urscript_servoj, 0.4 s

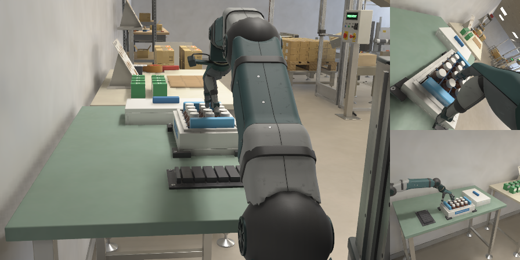R joints 76 45 50 48 -6, 253 -708 133, -6 -1 -100, 33 -94 -1, 96, tips 15 -11 123, 21 102 125, 4 100 126. Torso joints 492. Base. Camera 83 522 393, 17 -95 -26, -98 -18 2
servoj([1.3200, 0.7870, 0.8769, 0.8389, -0.1082])
rq_move(0)
set_thumb([0.015, -0.011, 0.123])
set_index([0.021, 0.102, 0.125])
set_middle([0.004, 0.100, 0.126])
set_torso([0.492])
set_base([0.000, 0.000, 0.0000])

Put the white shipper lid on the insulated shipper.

servoj([1.3264, 0.7825, 0.8813, 0.8345, -0.0881])
rq_move(17)
set_thumb([0.015, -0.004, 0.124])
set_index([0.021, 0.096, 0.125])
set_middle([0.004, 0.097, 0.125])
set_base([0.000, 0.000, -0.0001])
